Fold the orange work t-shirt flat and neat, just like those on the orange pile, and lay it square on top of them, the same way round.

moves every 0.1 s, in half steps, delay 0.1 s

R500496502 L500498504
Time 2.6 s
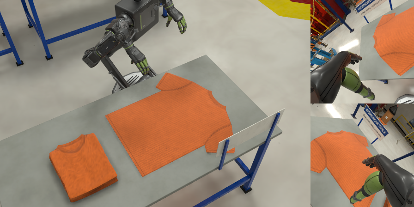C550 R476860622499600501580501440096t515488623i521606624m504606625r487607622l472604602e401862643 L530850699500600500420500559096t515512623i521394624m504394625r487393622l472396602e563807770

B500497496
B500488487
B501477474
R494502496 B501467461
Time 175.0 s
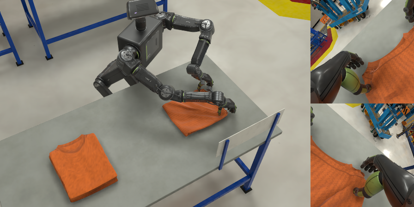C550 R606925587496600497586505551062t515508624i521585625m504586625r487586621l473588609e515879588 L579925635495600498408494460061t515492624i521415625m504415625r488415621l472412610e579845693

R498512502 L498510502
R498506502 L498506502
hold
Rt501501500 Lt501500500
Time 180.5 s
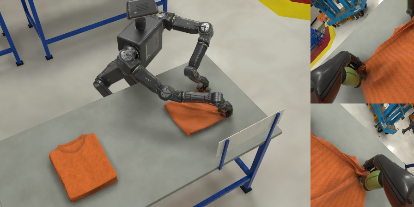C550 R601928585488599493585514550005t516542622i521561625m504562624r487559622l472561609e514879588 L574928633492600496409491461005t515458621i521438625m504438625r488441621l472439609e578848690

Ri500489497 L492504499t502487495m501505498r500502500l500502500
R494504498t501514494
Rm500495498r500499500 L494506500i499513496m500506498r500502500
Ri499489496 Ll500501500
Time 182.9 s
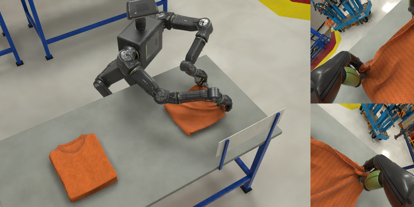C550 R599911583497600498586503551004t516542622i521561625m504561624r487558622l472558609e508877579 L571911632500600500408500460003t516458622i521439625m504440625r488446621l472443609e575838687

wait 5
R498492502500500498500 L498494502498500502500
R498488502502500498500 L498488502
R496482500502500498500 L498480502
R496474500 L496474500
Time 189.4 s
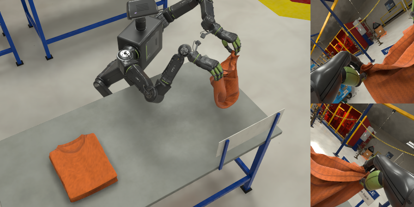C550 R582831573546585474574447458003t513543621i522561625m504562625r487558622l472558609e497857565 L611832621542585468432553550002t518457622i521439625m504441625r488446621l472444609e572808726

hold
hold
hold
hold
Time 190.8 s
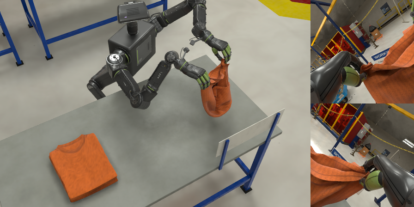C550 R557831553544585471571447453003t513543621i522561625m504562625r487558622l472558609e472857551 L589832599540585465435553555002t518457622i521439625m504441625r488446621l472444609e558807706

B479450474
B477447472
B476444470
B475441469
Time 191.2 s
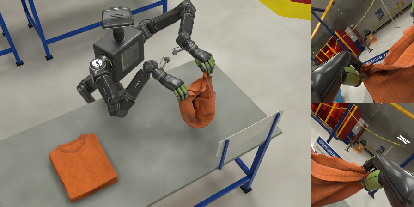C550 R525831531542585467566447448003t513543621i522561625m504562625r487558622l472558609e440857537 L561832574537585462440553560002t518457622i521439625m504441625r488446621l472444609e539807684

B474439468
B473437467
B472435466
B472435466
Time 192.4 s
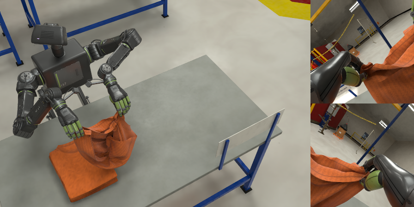C550 R408831479531585457549447431003t513543621i522561625m504562625r487558622l472558609e332857509 L454832510525585453459553574002t519457622i521439625m504441624r488446621l472444609e467807624

B483460479
B485465482
B488470485
B491477488
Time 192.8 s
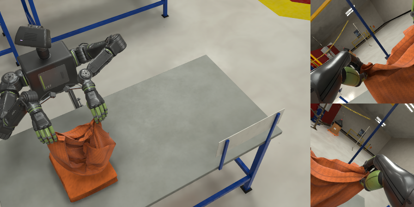C550 R380831473528585455545447428003t513543621i522561625m504562625r487558622l472558609e305857507 L428831501522585452464553577002t519457622i521439625m504441624r488446621l472444609e447808613

Rr500498499 B493483491
B495489494
hold
hold
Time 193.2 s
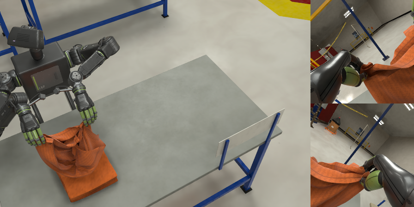C550 R369831470527585454543447427003t513543621i522560625m504562625r487558622l472558609e293857507 L418832497521585451466553578002t519457622i521439625m504441624r488446621l472444609e438808608

hold
hold
hold
hold
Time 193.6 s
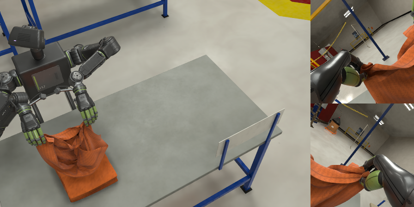C550 R370831471527585454543447427003t513543621i522560625m504562625r487558622l472558609e292857507 L419832498521585451466553578002t519457622i521439625m504441624r488446621l472444609e438808608

hold
hold
hold
hold
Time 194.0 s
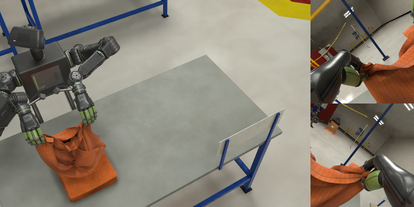C550 R370831471527585454543447427003t513543621i522560625m504562625r487558622l472558609e292857507 L418831498521585451466553578002t519457622i521439625m504441624r488446621l472444609e438807608

hold
hold
hold
hold
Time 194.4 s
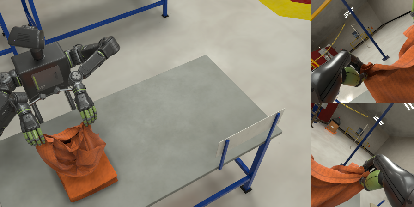C550 R370831471527585454543447427003t513543621i522560625m504562625r487558622l472558609e292857507 L419832498521585451466553578002t519457622i521439625m504441624r488446621l472444609e438808608

hold
hold
hold
hold
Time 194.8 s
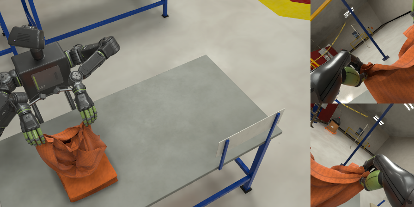C550 R370831471527585454543447427003t513543621i522560625m504562625r487558622l472558609e292857507 L419832498521585451466553578002t519457622i521439625m504441624r488446621l472444609e438808608

hold
hold
hold
hold
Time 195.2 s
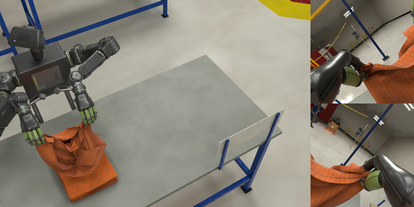C550 R370831471527585454543447427003t513543621i522560625m504562625r487558622l472558609e292857507 L419832498521585451466553578002t519457622i521439625m504441624r488446621l472444609e438808608

hold
hold
hold
hold
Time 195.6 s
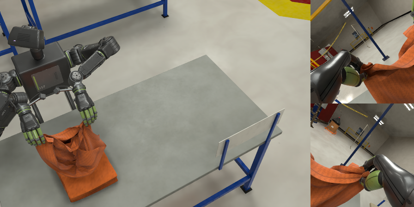C550 R370831471527585454543447427003t513543621i522560625m504562625r487558622l472558609e292857507 L419832498521585451466553578002t519457622i521439625m504441624r488446621l472444609e438808608

hold
hold
hold
R502498500 L502498500
R506498496 L504498496
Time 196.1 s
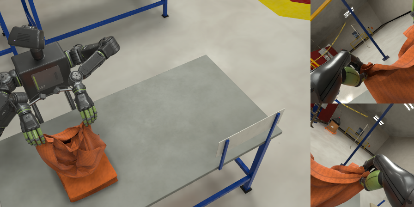C550 R370831470527585454543447427003t513543621i522560625m504562625r487558622l472558609e292857507 L419832497521585451466553578002t519457622i521439625m504441624r488446621l472444609e438808608

R511500491 L509500491
R517502485 L517502485
R523504478 L525504478
R528504472 L528504474
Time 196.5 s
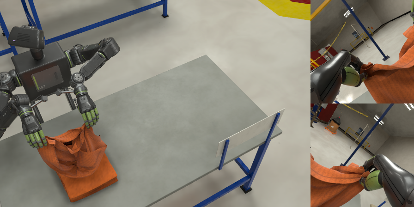C550 R374832466527585454543447427003t513543621i522560625m504562625r487558622l472558609e295857507 L422832494521585451466553578002t519457622i521439625m504441624r488446621l472444609e438809606

R534504466 L534504468
R539506461 L539506459
R545508457 L543508455
R547508455 L547508455
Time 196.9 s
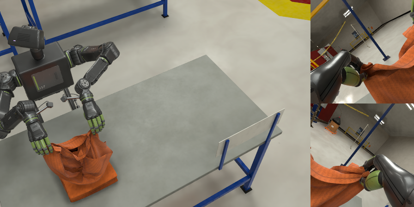C550 R381834459527585454543447427003t513543621i522560625m504562625r487558622l472558609e300857507 L430834486521585452466553578002t519457622i521439625m504441624r488446621l472444609e437812602

R545506455 L545506455
R541506459 L541504459
R536506465 L534504466
R530504470 L530504472
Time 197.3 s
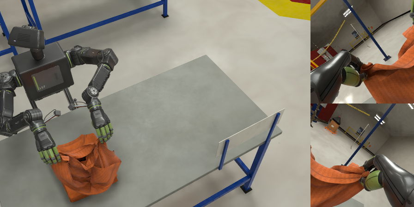C550 R392837447526585455543447427003t513543621i522560625m504562625r487558622l472558609e311853510 L441837475521585452466552578002t519457622i521439625m504441624r488446621l472444609e434818593

R524500476 L522502476
R517500483 L517500483
R511500489 L511500489
R506498496 L506498496
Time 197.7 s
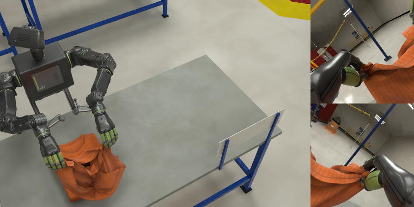C550 R396837443527585454543447427003t513543621i522560625m504562625r487558622l472558609e315851511 L445837470521585452466553578002t519457622i521439625m504441624r488446621l472444609e433821589

hold
R498498502 L500496502
hold
R498498502
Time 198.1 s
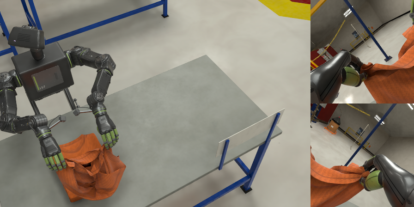C550 R397837442527585454543447427003t513543621i522560625m504562625r487558622l472558609e316851512 L446837469521585451466553578002t519457622i521439625m504441624r488446621l472444609e432821588

hold
L498498504
hold
R496496504
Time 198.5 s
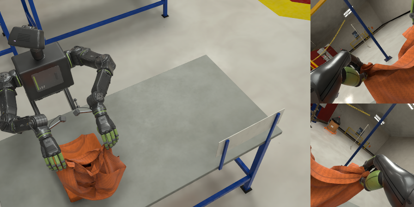C550 R397837442527585454543447427003t513543621i522560625m504562625r487558622l472558609e316851512 L446837469521585451466553578002t519457622i521439625m504441624r488446621l472444609e432821588

hold
hold
hold
hold
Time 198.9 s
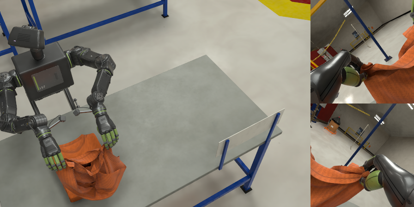C550 R397837442527585454543447427003t513543621i522560625m504562625r487558622l472558609e316851512 L446837470521585451466553578002t519457622i521439625m504441624r488446621l472444609e432821588

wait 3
R498500502 L498500502
R498502500502500500500 L498504502
R496508500 L496508500502502500500
R496512500502500502500 L496512500504502502500
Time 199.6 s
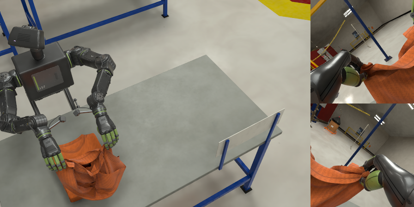C550 R397838442527585455543447427003t513543621i522560625m504562625r487558622l472558609e315851512 L446838469521585451466553578002t519457622i521439625m504441624r488446621l472444609e432822588

R494520498504500504500 L494518500504500502500
R494524500504500502500 L492524501504500502500
R492528503504502502500 L490528503504500502500
R490530507506500504500 L490530507506500502500
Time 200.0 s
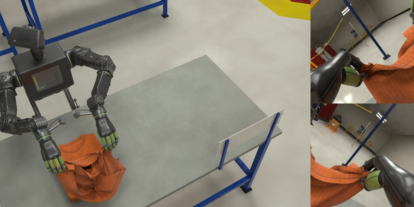C550 R396844442525587457544450425003t513543621i522560625m504562625r487558622l472558609e314854511 L445844469519587454466550580002t519457622i521439625m504441624r488446621l472444609e432824587

R489530511506500504500e488510495 L489532511506500504500
R487532513506500504500 L487532515506500504500
R485532517506500504500 L485532521508500501500
R486532523506500504500 L484532525508500501500
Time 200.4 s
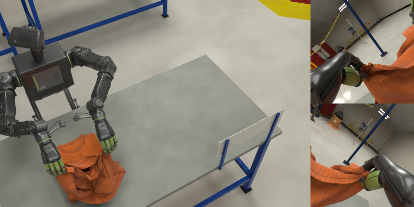C550 R393851444523589461545455423003t513543621i522560625m504562624r487558622l472558609e311858510 L442851471518589459465545582002t519457622i521439625m504441624r488446621l472444609e434825588

R482536529506500506500 L482534529506500504500
R480536533506500506500 L482536533506500504500e513496513
R477540538508500503500 L479540538508500503500
R475542542508500503500 L475542544508500503500
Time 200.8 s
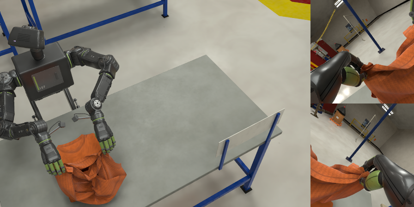C550 R390859449520591465546459421003t513543621i522560625m504562624r487558622l472558609e307863509 L439859476516591463464540584002t519457622i521439625m504441624r488446621l472444609e436824591

R473548546506500504500 L473546550506500504500
R473548550506500504500 L474548552506500504500
R475546550506500504500 L473546550506500504500
R477542546506500504500 L475542546506500502500
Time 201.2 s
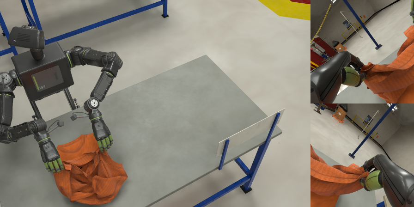C550 R384869459518593469547464419003t513543621i521560625m504562624r487557622l472558609e300872509 L433869486514594467463535586002t519457622i521439625m504442624r488446621l472444609e441825596

R481536539506500504500m500494498 L481536539506500502500
R482530531 L484530533t499485493
R488520523502500502500 L488520523
R493510515t505514494 L493512515502500502500
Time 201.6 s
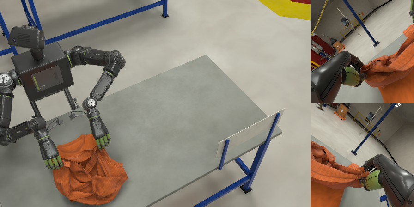C550 R380878468516595472548468418003t513543621i521560625m504561624r487557622l472558609e294879511 L429878495513595471462532587002t519457622i521439625m504442624r488446621l472444609e444826600

R496504506 Li500514496
L498500504
R500498502
Lt499484493i499514495m500505498r500501500
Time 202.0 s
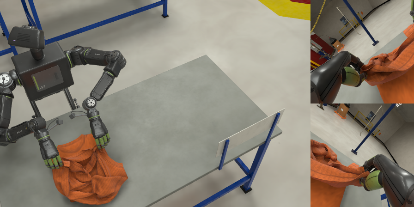C550 R379880469516595473548469418003t513543621i521560625m503561624r487557622l472558609e293880511 L428880497512595471462531587002t519458622i521440626m504442624r488446621l472444609e445827601

Ll500501500
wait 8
R496500506 L496500504
R495504510 L495504508
R491510517 L493510517
